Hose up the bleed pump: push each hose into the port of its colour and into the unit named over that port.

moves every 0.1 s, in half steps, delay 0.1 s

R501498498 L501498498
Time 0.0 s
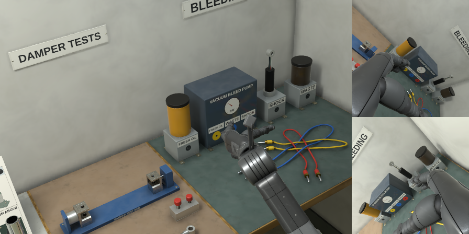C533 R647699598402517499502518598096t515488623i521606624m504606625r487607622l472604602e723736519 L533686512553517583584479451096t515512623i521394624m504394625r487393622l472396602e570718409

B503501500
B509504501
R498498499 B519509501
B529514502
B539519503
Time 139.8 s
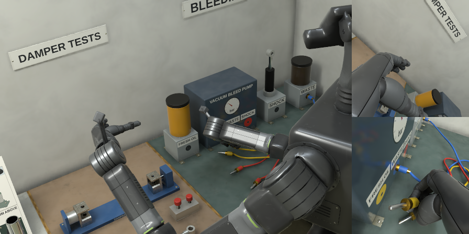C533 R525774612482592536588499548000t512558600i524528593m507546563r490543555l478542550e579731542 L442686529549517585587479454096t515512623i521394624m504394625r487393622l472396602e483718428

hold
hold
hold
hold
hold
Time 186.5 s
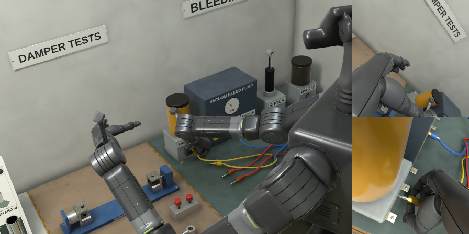C533 R491774600466593516582520553002t517535605i518559608m506546562r490543555l478542551e559712550 L442686528549517585587479454096t515512623i521394624m504394625r487393622l472396602e483719427

hold
hold
hold
hold
R498496498498504500500
R496496498498510500500
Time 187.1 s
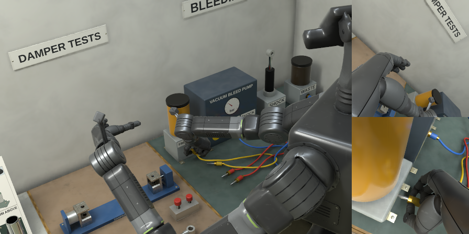C533 R491774600466593516582520553002t516535605i518559608m506546562r490543555l478542551e559712550 L442686529549517585587479454096t515512623i521394624m504394625r487393622l472396602e483719427

R495494495496512500500
R497494496498510500500
R497494496498506500500
hold
hold
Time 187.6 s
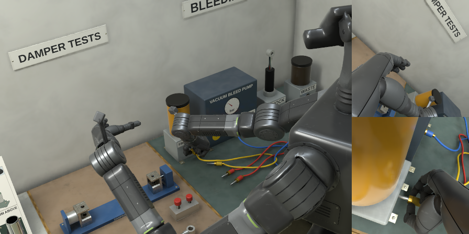C533 R491774600469593517586521546002t515535605i518559608m506546562r490543555l478542551e554707549 L442686529549517585587479454096t515512623i521394624m504394625r487393622l472396602e483719428

hold
hold
hold
hold
hold
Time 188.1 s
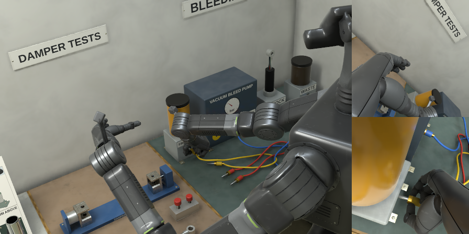C533 R491773600469594517587521546002t515535605i518559608m506546561r490543555l478542551e554707549 L442686529549517585587479454096t515512623i521394624m504394625r487393622l472396602e483719427

hold
hold
hold
hold
hold
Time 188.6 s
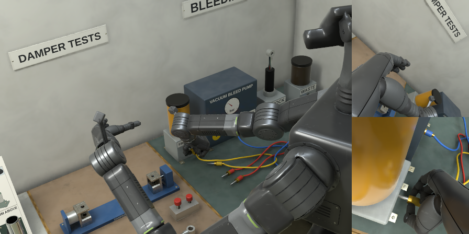C533 R491774600469594517587521546002t515535605i518559608m506546561r490543555l478542551e554707549 L442686529549517585587479454096t515512623i521394624m504394625r487393622l472396602e483719428

hold
hold
hold
hold
hold
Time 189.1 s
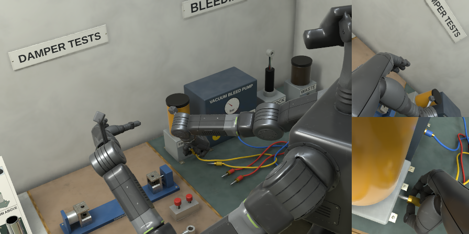C533 R491774600469594517587521546002t515535605i518559608m506546561r490543555l478542551e554707549 L442686529549517585587479454096t515512623i521394624m504394625r487393622l472396602e483719428

R496496502
R493496505
R489494507
R491494509
R502498496500500500500
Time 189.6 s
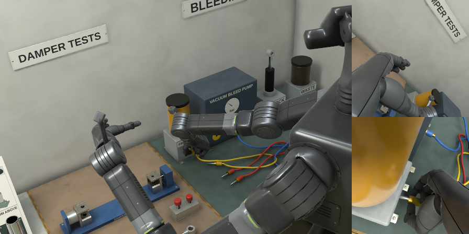C533 R491774601469594517587521545002t515535605i518559608m506546561r490543555l478542551e552705548 L442686528549517585587479454096t515512623i521394624m504394625r487393622l472396602e483719428

hold
hold
hold
hold
Rt505514492i504484489
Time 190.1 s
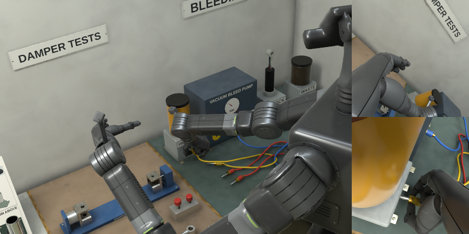C533 R491774600469594516587521545002t515535605i518558608m506546561r490543555l478542551e553706548 L442686529549517585587479454096t515512623i521394624m504394625r487393622l472396602e483719428

hold
R502498498500500500500t504514492
R502498498m500499502
hold
hold
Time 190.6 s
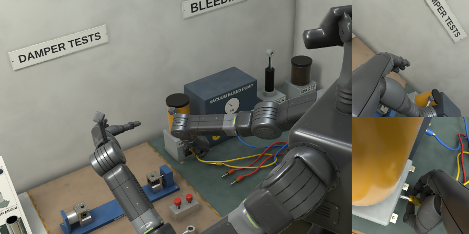C533 R491774600470594516587520545002t516535605i518558608m506546561r490543555l478542551e553706548 L442686528549517585587479454096t515512623i521394624m504394625r487393622l472396602e483719427

hold
hold
hold
R500494498
R504498498500500500500
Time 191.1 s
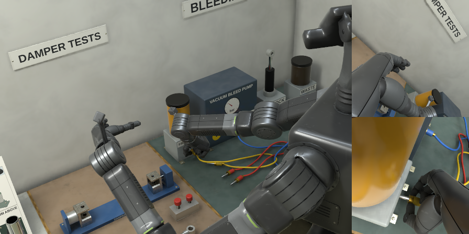C533 R491774600470594516587520545002t516535605i518558608m506545562r490543555l478542551e553706548 L442686529549517585587479454096t515512623i521394624m504394625r487393622l472396602e483719427

hold
hold
hold
hold
R504496500t502514492
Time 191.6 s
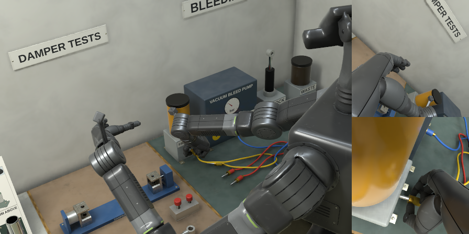C533 R491775600470594516587520546001t516535605i518558608m506545562r490543555l478542551e553706548 L442686529549517585587479454096t515512623i521394624m504394625r487393622l472396602e483719427

hold
hold
Rt502508496i502491494m500500501
Rt500501500i500499500
Rt501499500i500501500m500500501
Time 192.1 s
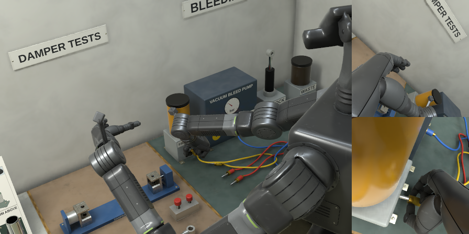C533 R491775600470594516587520545001t515535605i518558608m506545562r490543555l478542551e553706548 L442686528549517585587479454096t515512623i521394624m504394625r487393622l472396602e483719427

Rt501498500m500499500
Rt501498499i500501499m500500499
Rt501497499i500502499m500500499
Rt501494502i500505499m500500503r500499502l500499501
Rt501496501i500505499m500499505r500498506l501498505
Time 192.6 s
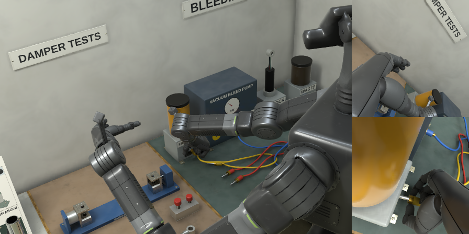C533 R491775600470594516587520546007t516531605i518562608m506545561r490543555l478542551e553706548 L442686528549517585587479454096t515512623i521394624m504394625r487393622l472396602e483719427

Rt501499501i500503500m500499509r500499504l500499504
Rm500499513r500499507l501498504
R502498498i499499500m500500512l501498503
R502498496500500502500i500499500m500502510r500499505l501499503
R502498496504500502500m499502509r500500502
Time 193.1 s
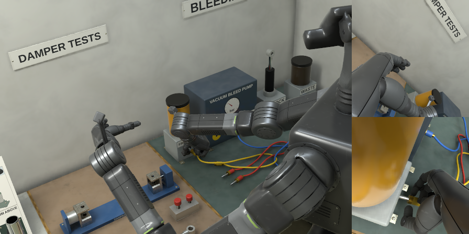C533 R491773600470594516587520546010t517529606i517565608m507543573r490541564l479538557e553706549 L442686528549517585587479454096t515512623i521394624m504394625r487393622l472396602e483719427

R507500493507498505500l500500501e529530508
R507498491513496508500r500500501l500500501e539540509
R511502489515496510500m500500501l500500501
R511502489513496510500
R509502489511496507500m500500499
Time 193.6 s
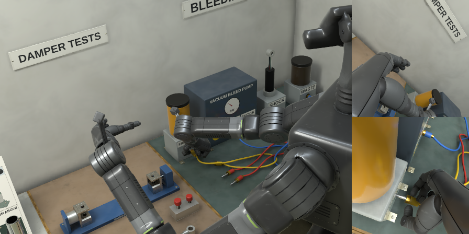C533 R491773599464591523585521549010t517529606i518565608m506544579r490540566l478539559e562715550 L442686529549517585586479454096t515512623i521394624m504394625r487393622l472396602e483719428

R507500493507498505500
Rm500500498
R502500498
Rm500500498
Rm500500498
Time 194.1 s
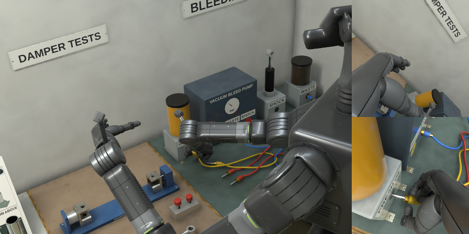C533 R492773598461588526583521551010t517529606i518565608m506544577r490540566l478539559e564717550 L442686529549517585587479454096t515512623i521394624m504394625r487393622l472396602e483719428

Rm500500498
Rm500499498
hold
R504496502
hold
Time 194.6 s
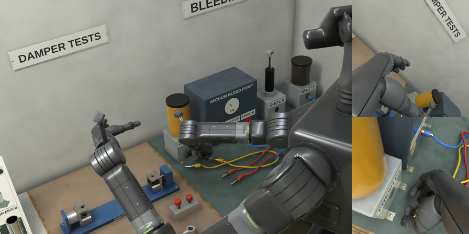C533 R492773598462588526583521551010t517529606i518565608m506543574r490540566l478539559e564717550 L442686528549517585587479454096t515512623i521394624m504394625r487393622l472396602e483719427

hold
hold
hold
hold
hold
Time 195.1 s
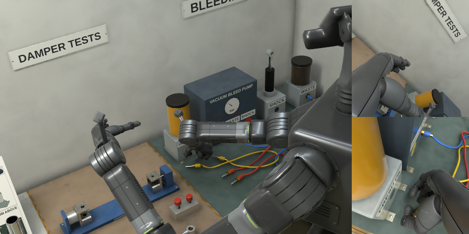C533 R492773598462588526583521551010t517529606i518565608m506543574r490540566l478539559e564717550 L442686528549517585587479454096t515512623i521394624m504394625r487393622l472396602e483719427

hold
hold
hold
hold
hold
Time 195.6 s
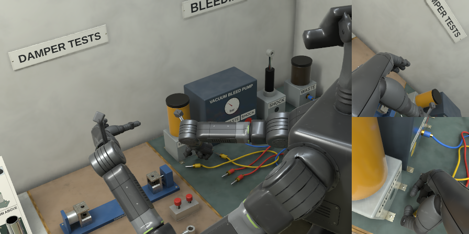C533 R492773598462588526583521551010t517529606i518565608m506543574r490540566l478539559e564717550 L442686528549517585587479454096t515512623i521394624m504394625r487393622l472396602e483719427

hold
hold
hold
hold
hold
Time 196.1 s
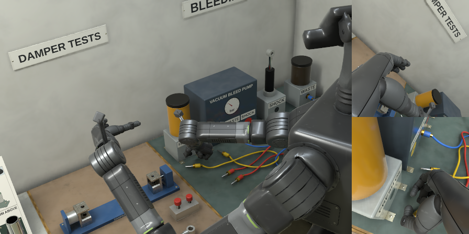C533 R492773598462588526583521551010t517529606i518565608m506543574r490540566l478539559e564717550 L442686528549517585587479454096t515512623i521394624m504394625r487393622l472396602e483719427

hold
hold
hold
hold
hold
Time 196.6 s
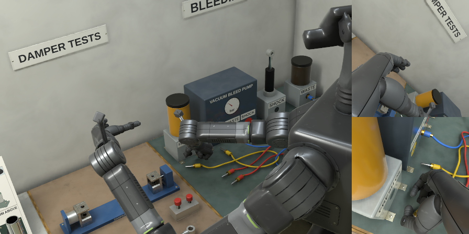C533 R492773598462588526583521551010t517529606i518565608m506543574r490540566l478539559e564717550 L442686528549517585587479454096t515512623i521394624m504394625r487393622l472396602e483719427

hold
hold
hold
hold
hold
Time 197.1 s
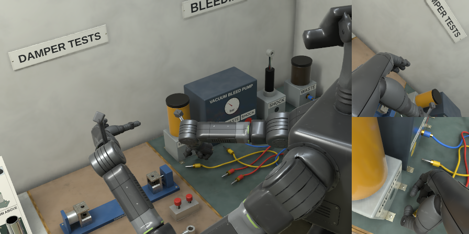C533 R492773598462588526583521551010t517529606i518565608m506543574r490540566l478539559e564717550 L442686528549517585587479454096t515512623i521394624m504394625r487393622l472396602e483719427

hold
hold
hold
hold
hold
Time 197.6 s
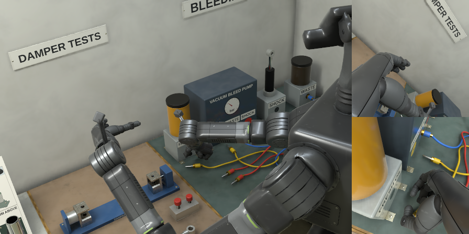C533 R492773598462588526583521551010t517529606i518565608m506543574r490540566l478539559e564717550 L442686528549517585587479454096t515512623i521394624m504394625r487393622l472396602e483719427

hold
hold
hold
hold
hold
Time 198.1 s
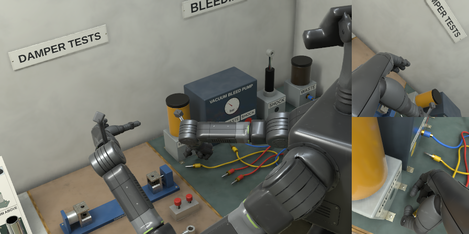C533 R492773598462588526583521551010t517529606i518565608m506543574r490540566l478539559e564717550 L442686528549517585587479454096t515512623i521394624m504394625r487393622l472396602e483719427

hold
hold
hold
hold
hold
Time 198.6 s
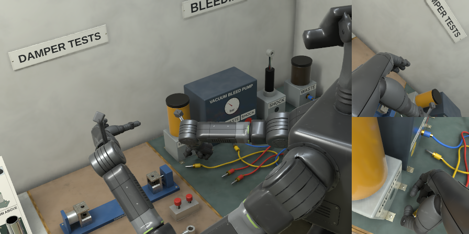C533 R492773598462588526583521551010t517529606i518565608m506543574r490540566l478539559e564717550 L442686528549517585587479454096t515512623i521394624m504394625r487393622l472396602e483719427

hold
hold
hold
hold
hold
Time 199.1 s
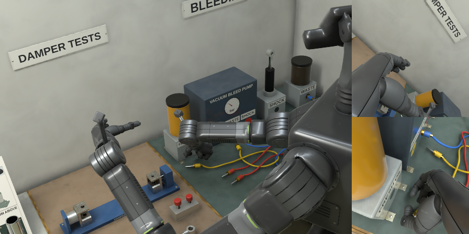C533 R492773598462588526583521551010t517529606i518565608m506543574r490540566l478539559e564717550 L442686528549517585587479454096t515512623i521394624m504394625r487393622l472396602e483719427

hold
hold
hold
hold
hold
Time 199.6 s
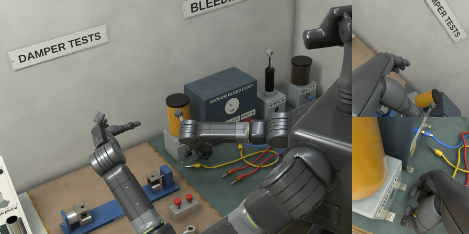C533 R492773598462588526583521551010t517529606i518565608m506543574r490540566l478539559e564717550 L442686528549517585587479454096t515512623i521394624m504394625r487393622l472396602e483719427

hold
hold
hold
hold
hold
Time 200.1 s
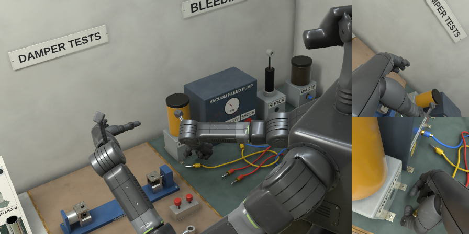C533 R492773598462588526583521551010t517529606i518565608m506543574r490540566l478539559e564717550 L442686528549517585587479454096t515512623i521394624m504394625r487393622l472396602e483719427

hold
hold
hold
hold
hold
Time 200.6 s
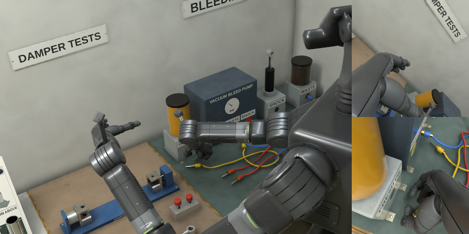C533 R492773598462588526583521551010t517529606i518565608m506543574r490540566l478539559e564717550 L442686528549517585587479454096t515512623i521394624m504394625r487393622l472396602e483719427

hold
hold
hold
hold
hold
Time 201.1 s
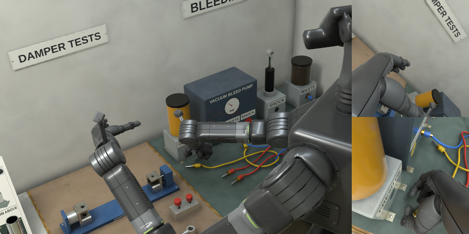C533 R492773598462588526583521551010t517529606i518565608m506543574r490540566l478539559e564717550 L442686528549517585587479454096t515512623i521394624m504394625r487393622l472396602e483719427

hold
hold
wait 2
R504498500502496500500
R504500498502492498500
R506502497504480497500
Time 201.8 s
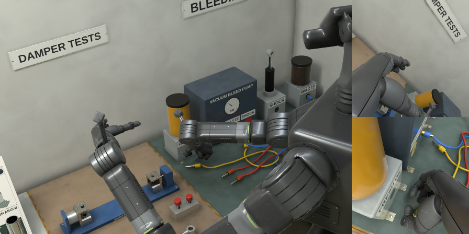C533 R492773598461588526582520553010t517529606i518565608m506543574r490540566l478539559e565718550 L442686528549517585587479454096t515512623i521394624m504394625r487393622l472396602e483719427

R507502493507470495500
R511504489509458493500
R514502488511452493500
R514504488513448495500
R514504488515448496500e565518528
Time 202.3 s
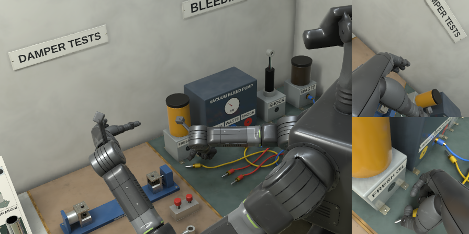C533 R494774595458589519561512579010t517529606i518565608m506543574r490540566l478539559e577724553 L442686528549517585586479454096t515512623i521394624m504394625r487393622l472396602e483719427

R512506487514448498500e565512530
R512506485514448498500e565508530
R512506485514450500500e565504528
R514504488514450502500
R511504489512454503500
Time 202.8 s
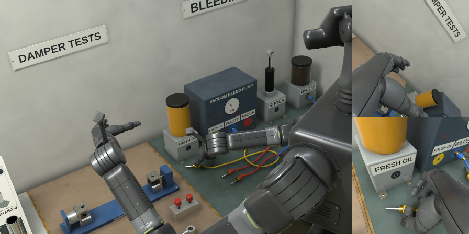C533 R496776592453587511523500597010t517529606i518565608m506543574r490540566l478539559e592725560 L442686528549517585587479454096t515512623i521394624m504394625r487393622l472396602e483719428

R511504491510460503500
R507502493508472503500
R504500497504484500500
R502498498
R502498500500498500500
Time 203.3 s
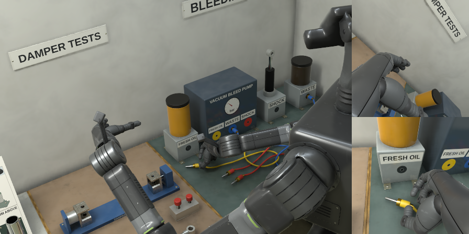C533 R498777590450587505502495600010t517529606i518565608m506543574r490540566l478539559e600725563 L442686529549517585587479454096t515512623i521394624m504394625r487393622l472396602e483719428

hold
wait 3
R500496498
hold
hold
R498502498
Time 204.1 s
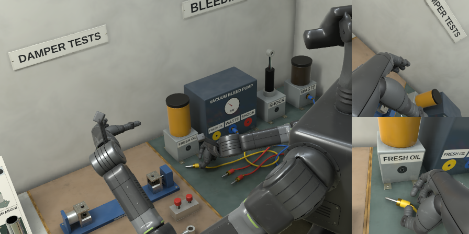C533 R498776590450586505501495600010t517529606i518565608m506543574r490540566l478539559e600725564 L442686529549517585587479454096t515512623i521394624m504394625r487393622l472396602e483719428

R494508499
R490516501
R488520501
R492524501
R494524499
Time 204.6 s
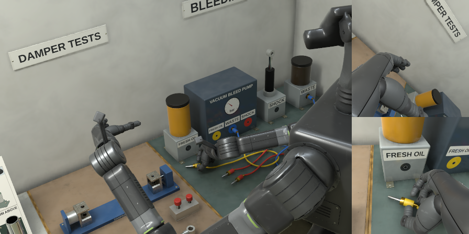C533 R495780591450586505501495600010t517529606i518565608m506543574r490540566l478539559e597726562 L442686529549517585587479454096t515512623i521394624m504394625r487393622l472396602e483719428

R498518500
R502510500
hold
hold
hold
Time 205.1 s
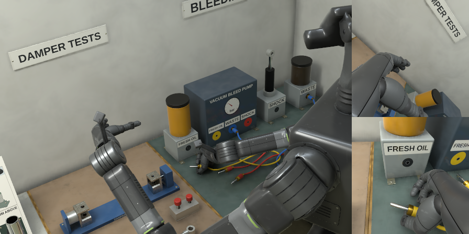C533 R495783591450586505501495600009t518530606i518565608m506543574r490540566l478539559e596726561 L442686528549517585587479454096t515512623i521394624m504394625r487393622l472396602e483719428

hold
Rt499499501
hold
hold
hold
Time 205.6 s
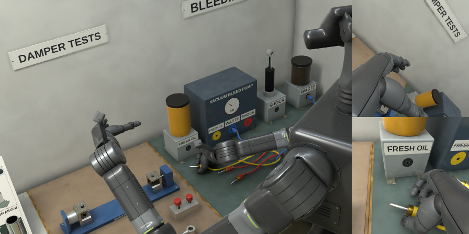C533 R495783591450586505501495600009t518530606i518565608m506543574r490540566l478539559e596726561 L442686528549517585587479454096t515512623i521394624m504394625r487393622l472396602e483718428

hold
hold
Rt499498501
hold
hold
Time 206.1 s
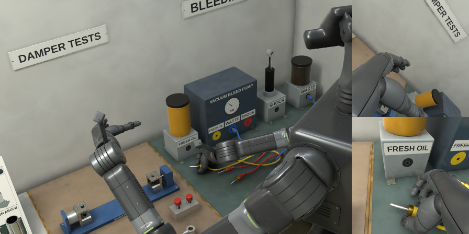C533 R495783591450586505501495600010t518529606i518565608m506543574r490540566l478539559e596726561 L442686529549517585587479454096t515512623i521394624m504394625r487393622l472396602e483718428

hold
hold
R502502498
hold
hold
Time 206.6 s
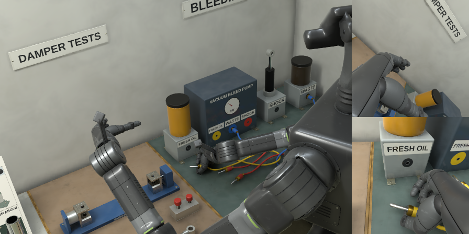C533 R495783591450586505501495600010t518529606i518565608m506543574r490540566l478539559e596726561 L442686529549517585587479454096t515512623i521394624m504394625r487393622l472396602e483718428

Rt498499501
hold
hold
hold
hold
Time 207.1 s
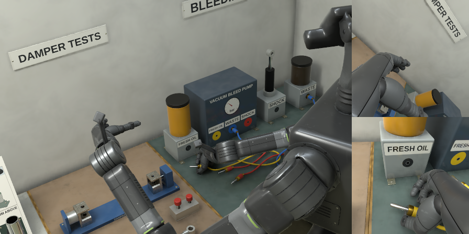C533 R495783591450586505501495600010t517529606i518565608m506543574r490540566l478539559e596726561 L442686528549517585587479454096t515512623i521394624m504394625r487393622l472396602e483718428

Rt499498502
hold
hold
hold
hold
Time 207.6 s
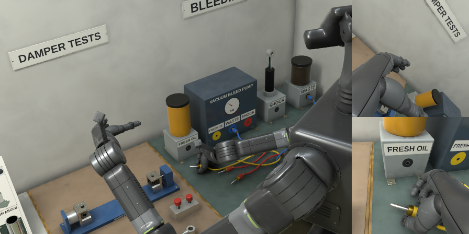C533 R495783591450586505501495600010t517529607i518565608m506543574r490540566l478539559e596726561 L442686528549517585587479454096t515512623i521394624m504394625r487393622l472396602e483718428

hold
R502496498
R502486498
R506468499t499498501e508490515
R510454501t500500499
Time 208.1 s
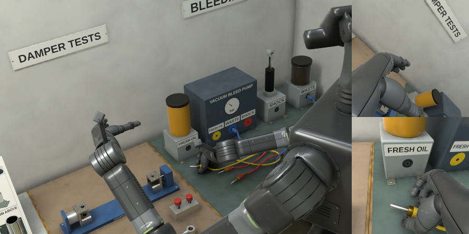C533 R495781590450587505501495600011t516528608i518565608m506543574r490540566l478539559e597726561 L442686529549517585587479454096t515512623i521394624m504394625r487393622l472396602e483719428

R514464502t501501499
R514482500
R512496499t501501499
hold
hold
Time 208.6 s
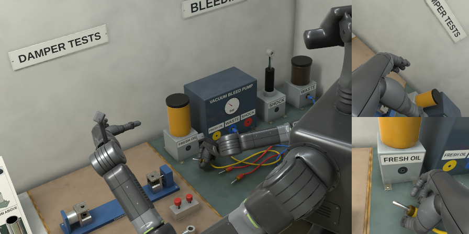C533 R497776591450586505501495600010t518529606i518565608m506543574r490540566l478539559e599725564 L442686529549517585587479454096t515512623i521394624m504394625r487393622l472396602e483719428

hold
hold
hold
hold
hold
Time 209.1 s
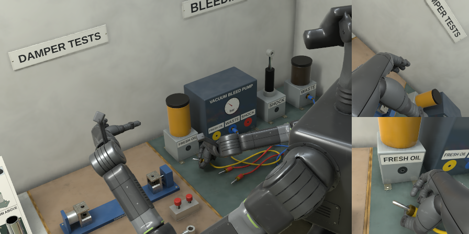C533 R497776591450586505502495600010t518529606i518565608m506543574r490540566l478539559e599725564 L442686529549517585587479454096t515512623i521394624m504394625r487393622l472396602e483719428

hold
hold
hold
hold
hold
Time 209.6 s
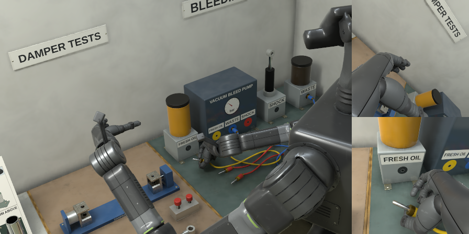C533 R497776591450586505502495600010t518529606i518565608m506543574r490540566l478539559e599725564 L442686529549517585587479454096t515512623i521394624m504394625r487393622l472396602e483719428

hold
hold
hold
hold
hold
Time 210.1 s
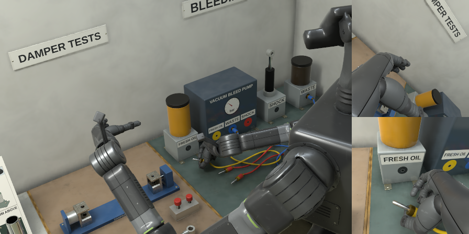C533 R497776591450586505501495600010t518529606i518565608m506543574r490540566l478539559e599725564 L442686529549517585587479454096t515512623i521394624m504394625r487393622l472396602e483719428

hold
Rt499501500
hold
hold
Rt501500500
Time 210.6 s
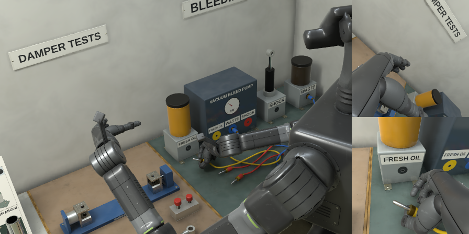C533 R497776591450586505501495600009t517530606i518565608m506543574r490540566l478539559e599725564 L442686529549517585587479454096t515512623i521394624m504394625r487393622l472396602e483719428

hold
hold
hold
hold
hold
